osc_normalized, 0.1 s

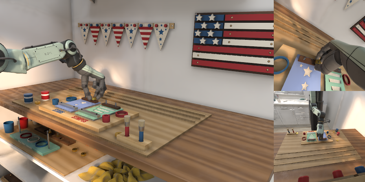R 528 274 66, 3 1 -100, 99 15 3, 16, tips 19 38 148, 31 73 150, 8 74 150, -13 52 68. Base. Camera 192 -825 380, 45 86 -24, 89 -45 2

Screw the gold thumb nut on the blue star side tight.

[0.000, 0.000, 0.000, 0.001, -0.002, -0.158, 0.97, 0.000, 0.000, 0.000, 0.000, 0.000, 0.000, 0.000, 0.000, 0.000, 0.000, 0.000, 0.000, 0.000, 0.000, 0.000]
